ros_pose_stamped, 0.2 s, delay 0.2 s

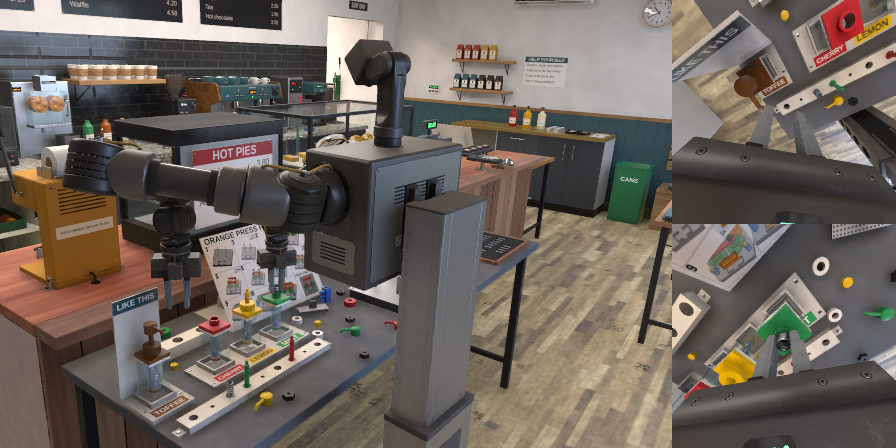R 482 -70 171, 1 1 -100, -43 -90 -1, 18. L 403 322 273, 0 1 -100, -63 -78 -1, 28. Base. Camera -675 1013 856, 62 -73 -29, -75 -66 3
right_pose: {position: {x: 0.4821, y: -0.0703, z: 0.1711}, orientation: {x: -0.975, y: 0.221, z: -0.002, w: 0.005}}
right_gripper: {position: 0.0181}
left_pose: {position: {x: 0.4026, y: 0.3224, z: 0.2732}, orientation: {x: -0.943, y: 0.331, z: 0.000, w: 0.003}}
left_gripper: {position: 0.0285}
base: {forward: 0.0000, left: 0.0000, turn_left: 0.000}

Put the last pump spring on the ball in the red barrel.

right_pose: {position: {x: 0.4817, y: -0.0706, z: 0.1696}, orientation: {x: -0.976, y: 0.217, z: -0.001, w: 0.005}}
right_gripper: {position: 0.0321}
left_pose: {position: {x: 0.4028, y: 0.3223, z: 0.2731}, orientation: {x: -0.943, y: 0.331, z: 0.000, w: 0.003}}
